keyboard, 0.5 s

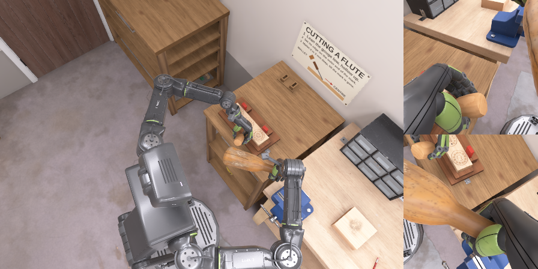R 271 1215 356, -28 91 -31, 38 41 83, 0, tips 14 47 121, 21 45 124, 5 43 121, -13 47 122, -27 48 108. L 156 1293 558, -19 85 -49, -98 -14 13, 27, tips -9 -23 120, 22 -62 124, 4 -68 125, -11 -72 122, -27 -69 109. Base. Camera 2278, -2 91 42, 100 2 0

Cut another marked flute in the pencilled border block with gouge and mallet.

R> a5 r7 s9 q2 j1 index -1 -1 -1 L> w1 x14 little -1 -1 0
